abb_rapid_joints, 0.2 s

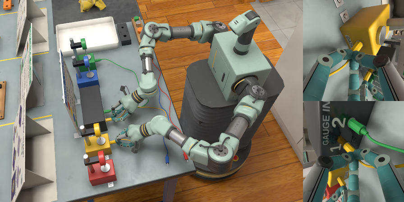R joints 104 4 -110 89 -153 77 94, 660 73 57, 78 11 -61, -62 27 -74, 0, tips 0 -3 144, 8 3 146, -6 4 146. L joints 103 47 -109 108 -149 55 75, 660 205 57, 77 -19 -60, 63 20 75, 0, tips 0 3 145, 7 -4 146, -8 -3 146. Torso joints 201. Base. Camera 649 810 1216, -13 -55 -82, -97 24 0
T_ROB_R: MoveAbsJ [104.3,3.5,-110.4,89.1,-152.8,77.1,94.2], vmax, fine, tool0;
T_ROB_R: g_MoveTo 0.0;
T_ROB_R: Set_thumb [0.0,-3.4,144.3];
T_ROB_R: Set_index [8.0,2.7,146.0];
T_ROB_R: Set_middle [-6.4,4.4,146.0];
T_ROB_L: MoveAbsJ [102.9,47.2,-109.1,107.7,-149.0,55.2,75.1], vmax, fine, tool0;
T_ROB_L: g_MoveTo 0.0;
T_ROB_L: Set_thumb [0.0,3.0,144.6];
T_ROB_L: Set_index [6.5,-4.5,146.4];
T_ROB_L: Set_middle [-8.0,-3.3,145.9];
Set_torso [200.7];
Set_base [0.0,0.0,0.0];

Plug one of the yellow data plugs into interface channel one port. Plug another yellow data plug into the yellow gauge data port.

T_ROB_R: MoveAbsJ [104.4,3.6,-110.4,89.3,-152.6,77.3,94.1], vmax, fine, tool0;
T_ROB_R: Set_thumb [0.0,-11.6,144.3];
T_ROB_R: Set_index [7.5,4.7,143.0];
T_ROB_R: Set_middle [-7.4,4.3,142.9];
T_ROB_L: MoveAbsJ [103.0,47.2,-109.0,107.8,-148.9,55.3,75.0], vmax, fine, tool0;
T_ROB_L: Set_thumb [0.0,11.1,144.6];
T_ROB_L: Set_index [7.0,-4.0,142.9];
T_ROB_L: Set_middle [-8.1,-4.3,142.9];
Set_base [-0.3,0.0,0.0];
